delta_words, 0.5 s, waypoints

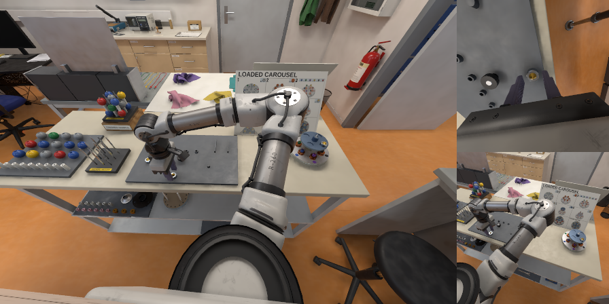R -220 500 331, 0 100 0, -5 0 -100, 38. Base. Camera 543, 0 75 66, 100 0 0

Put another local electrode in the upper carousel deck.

R down 12 tipaway 0 B500500500
